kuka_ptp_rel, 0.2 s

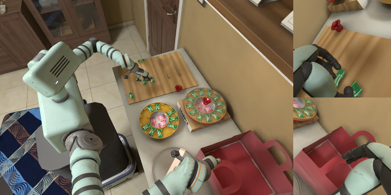R joints 57 120 -46 105 127 -61 27, 449 -484 258, 0 0 -100, 100 0 0, 81, tips 13 -10 103, 18 89 104, 3 90 105. L joints 56 60 -50 123 71 -83 71, 480 138 59, 2 -1 -100, -90 43 -2, 22, tips 13 -15 90, 13 -64 91, 5 -37 62. Torso joints 225. Base. Camera 229 -534 955, 20 51 -84, 90 -43 -5

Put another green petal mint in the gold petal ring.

L: PTP_REL {A1 -3.35, A2 0.60, A3 0.23, A4 -1.33, A5 -4.54, A6 1.41, A7 2.74}
